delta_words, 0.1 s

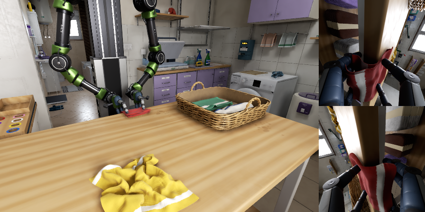R -195 399 881, 58 47 -66, -25 88 41, 49, tips 0 -33 145, 12 33 146, -12 33 146. L -104 397 937, 34 48 -81, 25 -87 -41, 45, tips 0 31 145, 12 -31 147, -12 -31 146. Base. Camera 1263, 0 36 93, 100 0 0

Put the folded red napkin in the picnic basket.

R left 1 up 4 away 2 close 2t500502500i500500500m500500500 L left 1 up 3 away 2 close 3t500497500i500500500m500500500 B500500500
